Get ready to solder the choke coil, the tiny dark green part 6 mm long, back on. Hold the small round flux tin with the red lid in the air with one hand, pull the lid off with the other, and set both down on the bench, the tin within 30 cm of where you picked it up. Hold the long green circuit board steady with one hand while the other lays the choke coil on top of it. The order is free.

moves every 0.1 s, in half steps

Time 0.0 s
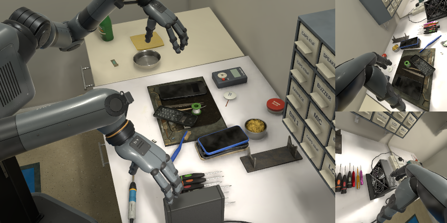C541 R479689411500600500586500450096t517487622i529606624m506607625r482607621e383623374 L483684547500600500414499550096t517513622i529394623m506393625r482393621e397693583

R497500502 L497502502
Lm500502500
R498500501 Lm500519499r501511502
Lm500544486r504542495
Li500501500m500555464r505563468
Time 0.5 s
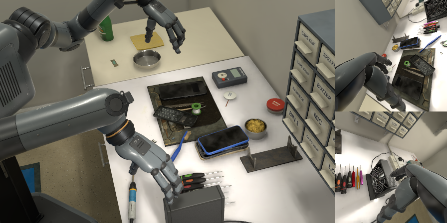C541 R479689411500600500586500450096t517487622i529606624m506607625r482607621e383623374 L483684547499600500414499550085t517513622i529394624m506427617r485423620e397693583

Lm500541458r504551450
L498500501m500518469r501523457
hold
Lm500502494r500501493
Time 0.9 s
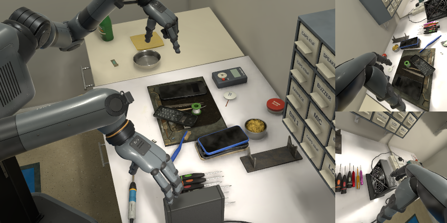C541 R479689411500600500586500450096t517487622i529606624m506607625r482607621e383623374 L483684547499600500414499550071t517513622i529395624m506456579r487460571e397693583

Lm500500496r500500495
Rm500498500 Lr500499496
Rm500481499r501490501
Rm500456486r504458495
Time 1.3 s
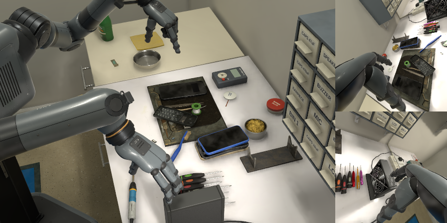C541 R479689411500600500586500450096t517487622i529606624m506594624r483600622e383623374 L483684547499600500414499550071t517513622i529395624m506456575r487460567e397693583

Ri500499500m500445464r505437468
Rm500459457r504449449
Rm500482469r501477454
hold
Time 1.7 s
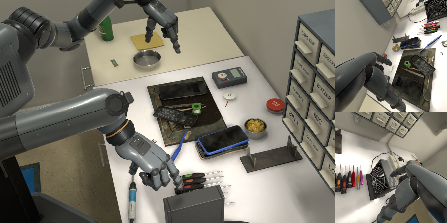C541 R479689411500600500586500450071t517487622i529605624m506544580r487540571e383623374 L483684547499600500414499550071t517513622i529395624m506456575r487460567e397693583

Rm500499494
Ri500499501m500500496r500500498 Li500501501
R499500507503500498500t500506502i499489502 L510504497501504497500t500494502i499510502
R503498517507500496500t500511502i498484502 L528508489505508493500t500489502
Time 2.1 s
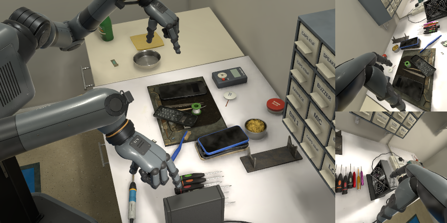C541 R479689412500600502586501450065t517490623i528598625m506544575r487540567e383623374 L485684547501600501415500552065t517510623i528401625m506456575r487460567e397693583

R508494530513498495500t500512501i499487500 L555512479508514486500t500488501
R515492544521496493500t500511500i500498499 L579516470510520481500t500495500i500503499
R518490554527496492500t500503500i500499500 L593520467511524478500t500497500i500503500
R519490558529496491500i500498500 L595520466512524477500i500501500
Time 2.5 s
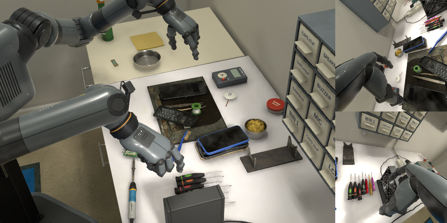C541 R483686423505598518588504452050t517501624i528590625m506544575r487540567e384626374 L503688540514599508424506565053t517501624i528407625m506456575r487460567e407690583

R519490558528496489500t500504500i500493500m500500499r500500498 L593520467512524477500t500492501i500505501m500500498r500500499
R519492558528496489500t500502500i500499500r500500499 L593522467511526475500t500499500i500501500m500500499r500501500
R519496558530496488500t500504500i500497500 L593528467513526474500t500497500i500504500r500500499
R519504558530496488500t500500499i500503500 L591534466512524477500t500492500i499509500m500500497r500500497
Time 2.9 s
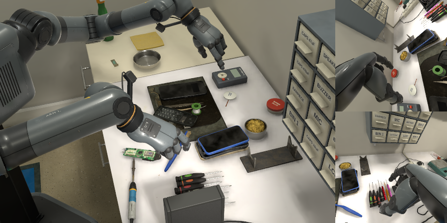C541 R488685436512591539589507456045t517504624i527586625m506544574r487540566e387631374 L525693533532594513439510578047t517497624i527411625m506456574r487460566e419686580

R520512557528496489500m500500501 L587540468511522478500t500499500i500501500m500500501r500499500
R519518558529496491500t500499500 L586546470511522478500t500504499i501495499r500500501
R519522558529496491500 L585550471512524477500i501493499r500500502
R519526558528496489500 L584550470511524475500
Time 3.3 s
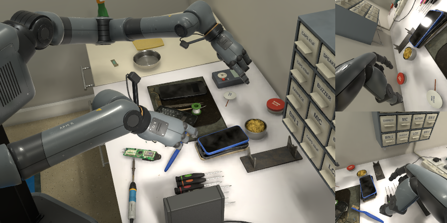C541 R493688449516580558591510461047t517503624i527589625m506544575r487540566e390639376 L545703526547587514455510589050t517498623i528408625m506456575r487460566e430685574

R519526556528496489500 L584552470510522476500t500502500
R518526557528496489500 L584552470511522478500
R514522550525498491500 L572544474510520481500
R509516536517500493500 L555534479507516484500
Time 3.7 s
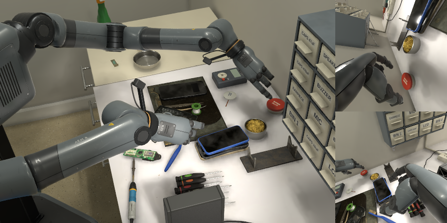C541 R497693460520567572593511465047t517503624i527589625m506544575r487540566e394649379 L562713520561579512470509595051t517500624i528408625m506456575r487460567e440685564

R502508520509500495500 L530520488504510491500
R496504509 L509506495
R495502503502500499500
L496500500
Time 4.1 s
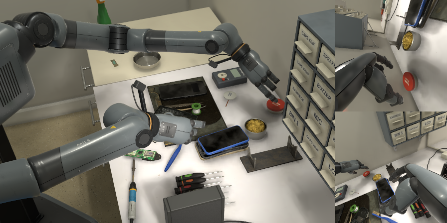C541 R498693462520564574593511465047t517503624i527589625m506544575r487540566e394651380 L565714518563577511473509596051t517500624i528408625m506456575r487460567e443685560

hold
hold
hold
R493500504 L495502503
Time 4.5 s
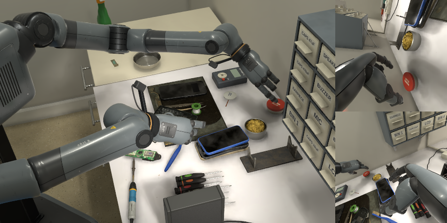C541 R498693462520564574593511465047t517503624i527589625m506544575r487540566e394651380 L565714518563577511473509596051t517500624i528408625m506456575r487460567e443685560

hold
R493502504
hold
hold
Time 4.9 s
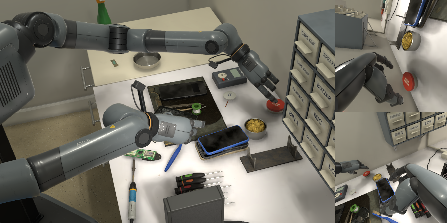C541 R497693462520564574593511465047t517503624i527589625m506544575r487540566e394651380 L565714519563577511473509596051t517500624i528408625m506456575r487460567e443685560

L503514501t500499500i500502500
L511530499t500498500
L520546498
L524554498
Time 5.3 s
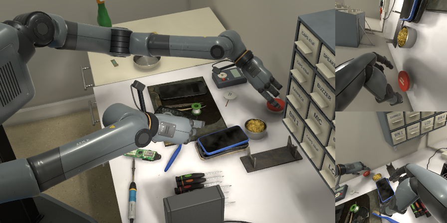C541 R497693462520564574593511465047t517503624i527589625m506544575r487540566e394651380 L569722518563577511473509596049t517498624i528410625m506456575r487460567e445685556

L518552499
L509544500
L502532503
L497522502
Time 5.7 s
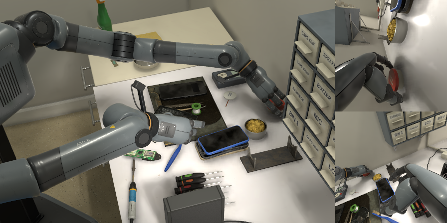C541 R497693462520564574593511465047t517503624i527589625m506544575r487540566e394651380 L572730518563577510473509596048t517498624i528410625m506456575r487460567e448686550

L494516501
L494512501
hold
R498502501
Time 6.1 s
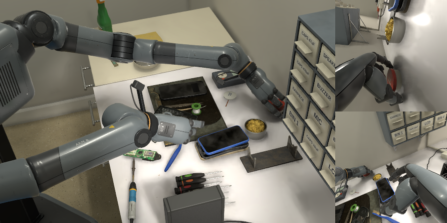C541 R497693462521564574593511465047t517503624i527589625m506544575r487540566e394651380 L572731518564576510473509596049t516498623i528410625m506456575r487460567e448687550

L495510503
hold
L495508503t501498500i500502500
L495498503t501496501i499506501m500500499
L493486504t501491501i499510501m500500497r500500497
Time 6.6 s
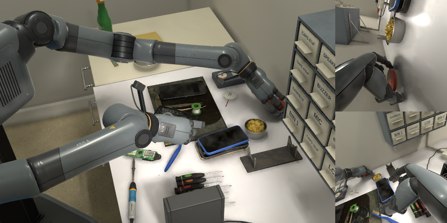C541 R497693462520564574593511465047t517503624i527589625m506544575r487540566e394651380 L572731518563577510473509596047t516497624i527411625m506456575r487460567e448687550

L496484505t501490500i499511500
L495490503t500502500i500497500m500500501r500500501
Lt500505499
Lt500506499i501493499
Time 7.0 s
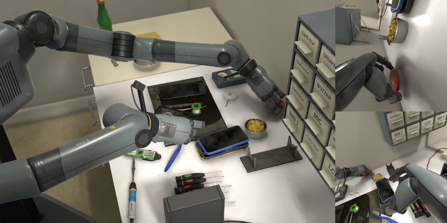C541 R497693462520564574593511465047t517503624i527589625m506544575r487540566e394651380 L572729518563577511473509596043t517494624i527413625m506456575r487460566e448686551

Lt500502500i500497500
Li500499500
hold
L496498500t500494500i500505500
L496496497t500490500i499511500
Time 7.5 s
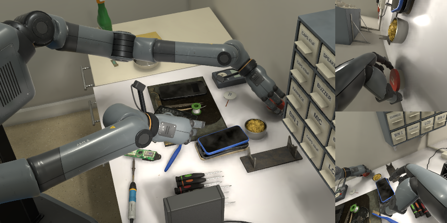C541 R497693462520564574593511465047t517503624i527589625m506544575r487540566e394651380 L572729518563577511473509596041t517493624i527414625m506456575r487460567e448686551

L496496497t500491500i499511500
Lt500491500i499510500
Lt501497500i500505500m500500499r500500499
Lt501489499i499512498m500500497r500500497
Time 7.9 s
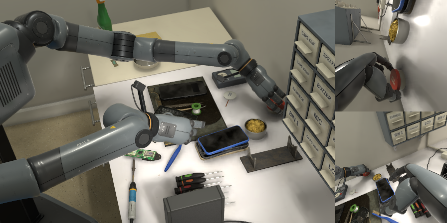C541 R497693462520564574593511465047t517503624i527589625m506544575r487540566e394651380 L572728518563577511473509596036t517490624i527419626m506456574r487460566e448686551

Lt502480497i499520496
Lm500500497r500500497
Lt502477497i498521496m500500497r500500497
Lm500500497r500500497
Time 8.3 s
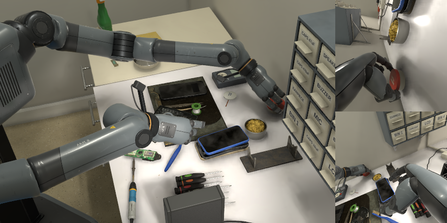C541 R497693462520564574593511465047t517503624i527589625m506544575r487540566e394651380 L572728518563577511473509596034t515489623i526421625m506456570r487459562e448686551

Lm500500497r500500497
L496496500
L496492500t505478497m500500497r500499497
L496488500
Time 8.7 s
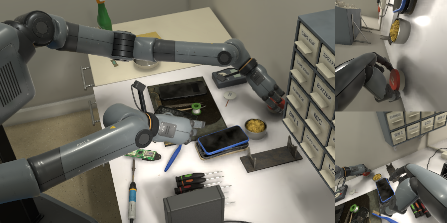C541 R498693462520564574593511465047t517503624i527589625m506544575r487540566e394651380 L572727518563577511473509596034t515488623i526421625m506456567r487459559e448686551

L495482503i498522496m500500497r500499498
L495470503
L489458497497500499500m500499498r500499499
L476446490496504500500
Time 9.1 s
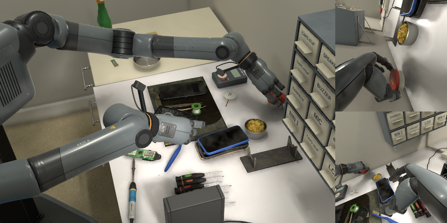C541 R498693462520564574593511465047t517503624i527589625m506544575r487540566e394651380 L571720517563577510474510596034t516488624i526421625m506455564r487458557e448685553

L454444480491508500500
L428460465485514502500
L411474455480518502500
L407480451479520500500
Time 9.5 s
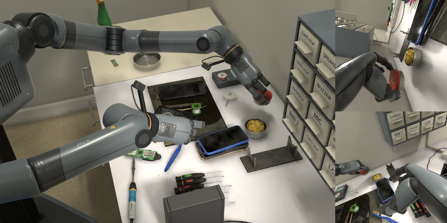C541 R497693462520564574593511465047t517503624i527589625m506544575r487540566e394651380 L556711509563577495484520597034t516488624i526421625m506455564r486457557e440687562

L407480451479522500500
L407480451479522503500
R501500497 L407480451479520503500
R511500491 L408480450479520503500
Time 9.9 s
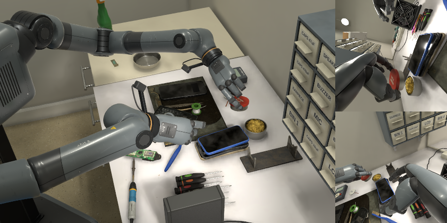C541 R498693461520564574593511465047t517503624i527589625m506544575r487540566e394651380 L539707499561575477496532595034t516488624i526421625m506455564r486457557e429692569

R526504490 L408480450479522503500
R543508495 L408480450479522503500
R543514508 L416482455480518502500
R527520528 L434486468483514503500
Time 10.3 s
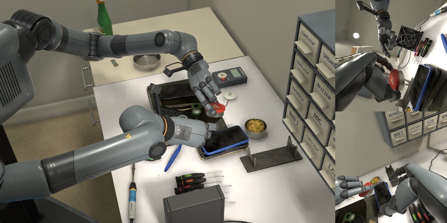C541 R507695461520564574593511465047t517503624i527589625m506544575r487540566e398655386 L518701487555571456510547588034t516488624i526421625m506455564r486457557e419698571

R510520538 L457492480489510501500
R502514533 L479496491
R500508521 L494500497498502501500
hold
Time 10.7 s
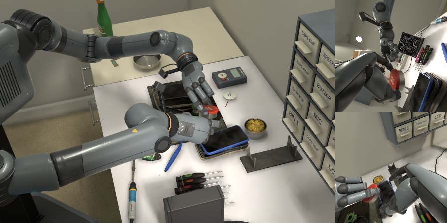C541 R509698467520564574593511465047t517503624i527589625m506544575r487540566e401656391 L514700485554570452512550586034t516488624i526421625m506455564r486457557e417699571

R496500505
hold
hold
hold
R497504511t500501500i500498500
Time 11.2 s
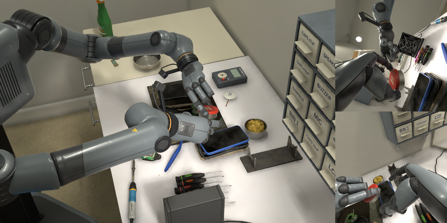C541 R509698467520564574593511465047t517503624i527589625m506544575r487540566e401656391 L514700485553570452512550586034t516488624i526421625m506455564r486457557e417699570

R501510522m500500499
R506516540t500508500i499491500m500500498r500501499
R509520550t500501500i500499500m500499500r500500501
R508520548t500507500i499492500m500500499r500500499
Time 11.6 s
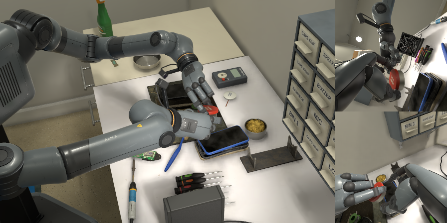C541 R511700473520564574593511465040t517507624i527583625m506544574r487540566e404657398 L514700485553570452512550586034t516488624i526421625m506455564r486457557e417699570

R503518539t500499500i500503500m500500501r500500501
R501512527
R498506517
hold
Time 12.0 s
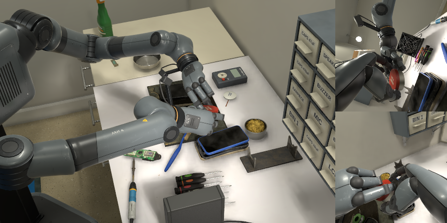C541 R513704480520564574593511465041t517507624i527585625m506544575r487540567e406659404 L514700485553570452512550586034t516488624i526421625m506455564r486457557e417699570

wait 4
R494498501
hold
hold
hold
Rt500504500i500495500 Lt505476497i498523495
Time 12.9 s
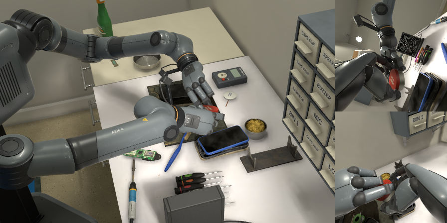C541 R513704480520564574593511465041t517507624i527586625m506544575r487540567e406658404 L514700485553570452512550586034t516488624i526421625m506455564r486457557e417699570

R495500503t500510500i499489500 Lt505475496i498524494
Rt500510500i499488500
Rt500509500i499488500
Rt500498500i500499500 Lt503475496i498523495
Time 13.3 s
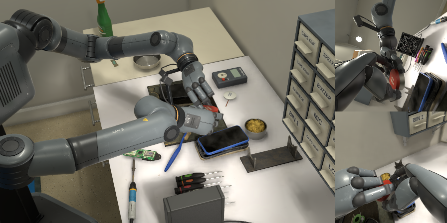C541 R513704480520564574593511465029t517515624i526576625m506544575r487540567e406659404 L514700485553570452512550586034t517489624i526422625m506455564r486457557e417699570

Rt500504499i499492498m500500499r500500499
Rt501514498i498483496m500500497r500500497
Rt502522496i498477494
Rm500500497r500500497
